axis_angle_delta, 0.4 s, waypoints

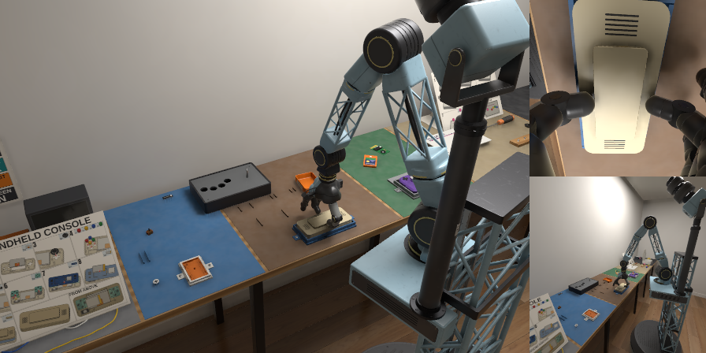R 474 17 45, 3 -1 -100, 98 -21 3, 54, tips 0 -37 159, 30 95 176, 0 40 163, -30 94 176. Base. Camera -438 1036 1115, 65 -53 -55, -65 -76 -3

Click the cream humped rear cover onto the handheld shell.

position: 0.1 0.0 0.0; rotation: -0.33 0.94 0.09 0.2; gripper: 5.2; thumb: 0.0 -0.1 0.1; index: 0.0 2.0 -1.2; middle: 0.0 -0.2 0.2; ring: 0.0 2.1 -1.2
base: 0.0 0.0 0.0
